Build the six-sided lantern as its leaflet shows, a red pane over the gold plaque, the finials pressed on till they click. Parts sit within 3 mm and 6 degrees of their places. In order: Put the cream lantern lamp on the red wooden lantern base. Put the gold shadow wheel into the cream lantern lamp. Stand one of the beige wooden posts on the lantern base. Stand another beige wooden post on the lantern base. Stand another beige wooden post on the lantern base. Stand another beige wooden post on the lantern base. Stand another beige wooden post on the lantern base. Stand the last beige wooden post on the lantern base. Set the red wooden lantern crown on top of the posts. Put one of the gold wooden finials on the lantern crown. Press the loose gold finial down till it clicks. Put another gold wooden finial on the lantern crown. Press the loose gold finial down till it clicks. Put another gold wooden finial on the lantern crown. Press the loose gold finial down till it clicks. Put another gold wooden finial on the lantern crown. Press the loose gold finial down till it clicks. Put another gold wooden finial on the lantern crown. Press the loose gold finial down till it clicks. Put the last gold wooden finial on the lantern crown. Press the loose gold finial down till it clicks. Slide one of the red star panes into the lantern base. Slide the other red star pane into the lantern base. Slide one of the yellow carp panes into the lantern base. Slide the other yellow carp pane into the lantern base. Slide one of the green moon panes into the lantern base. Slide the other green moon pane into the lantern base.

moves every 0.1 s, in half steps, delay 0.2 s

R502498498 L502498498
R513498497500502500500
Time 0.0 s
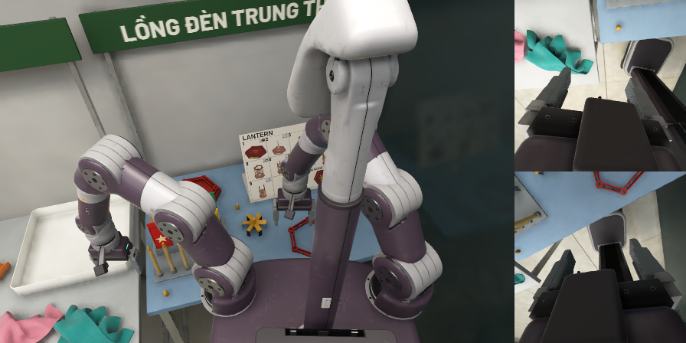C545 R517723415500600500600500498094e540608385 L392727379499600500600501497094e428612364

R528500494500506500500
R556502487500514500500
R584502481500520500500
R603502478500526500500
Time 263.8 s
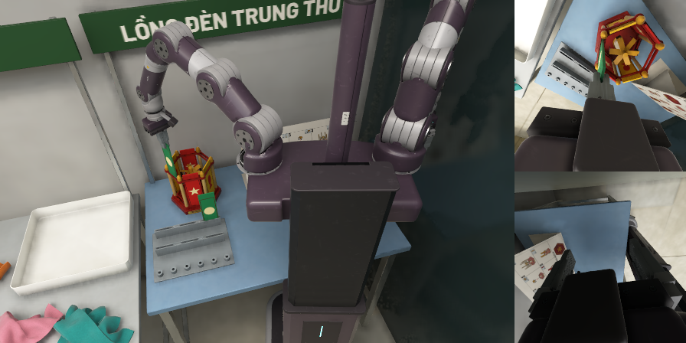C545 R619698476500600500536500407094e608575457 L403715497500600500573500568003e438605472

L500584498
L503568496
L503546496
L503528496
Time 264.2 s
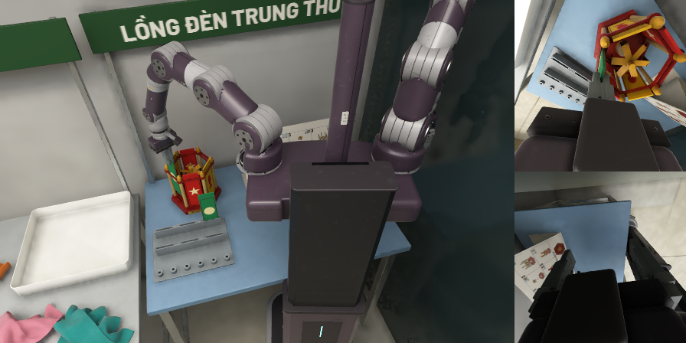C545 R619698476500600500536500407094e608575457 L403734497500600499573500568003e433620475

L503512496
hold
hold
hold
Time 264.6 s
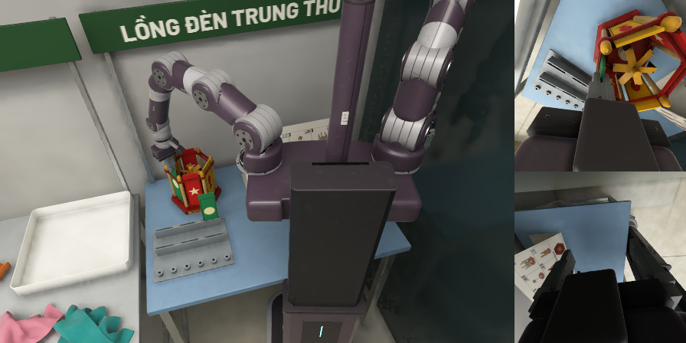C545 R619698476500600500536500407094e608575457 L403740497500600500573500568003e433623476

hold
L502500498
L502504500
L500506500
L500506498
L502508498
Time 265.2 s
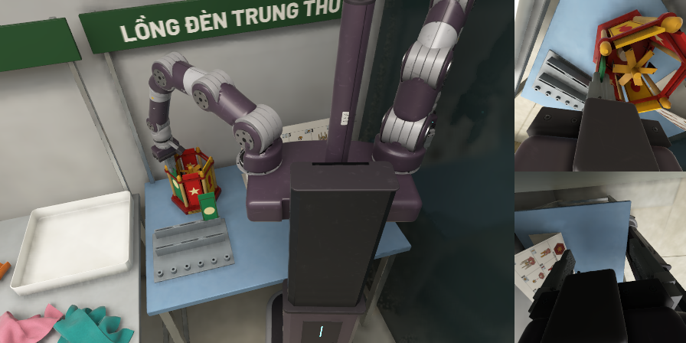C545 R619698476500600500536500407094e608575457 L403741498500600500573500568003e433624476

L502508498
L502508498
L500508498
L500508498
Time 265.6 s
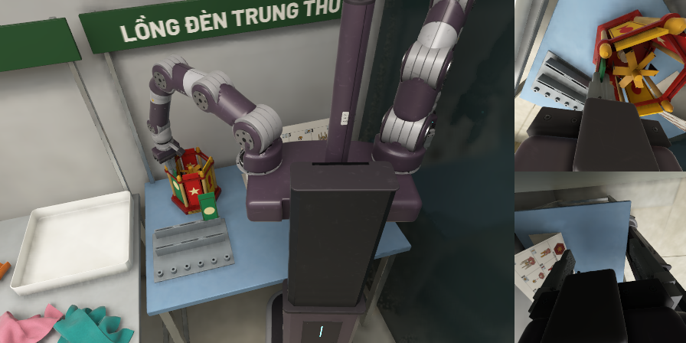C545 R619698476500600500536500407094e608575457 L403743498500600500573500568003e432626476

L502508498
L502508498
L500506498
L500504498
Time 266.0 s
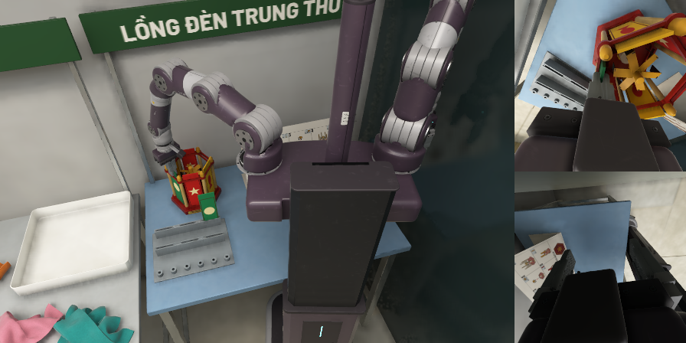C545 R619698476500600500536500407094e608575457 L403746498500600500573500568003e432628476

hold
L502498498
hold
hold
